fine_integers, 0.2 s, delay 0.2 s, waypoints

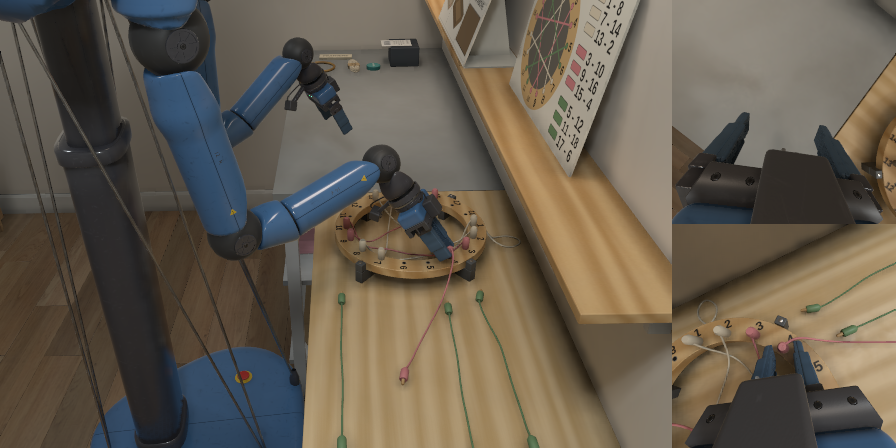R 547 -110 826, 56 -24 -80, -39 -92 0, 28. L 388 403 903, 42 20 -89, 37 -93 -3, 94. Base. Camera 215 -1175 1578, 9 84 -53, 99 -12 -2
54685,-11049,82597,28057,-5669,9411,2772,38801,40342,90339,-28907,-5388,-7014,9400,0,0,0

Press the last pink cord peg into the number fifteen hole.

51353,-13676,85597,28102,-5667,9338,2784,38791,40355,90331,-28936,-5299,-7043,9400,37,35,7
